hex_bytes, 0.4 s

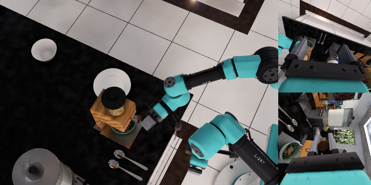R -24 1363 461, -74 24 -63, -12 -97 -22, 23. L 158 1158 274, 0 100 0, -32 0 -95, 94. Camera 1648, -3 91 41, 100 4 0

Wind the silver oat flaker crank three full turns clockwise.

7FA7FD7E88008037FFCC98038058008008007FD000
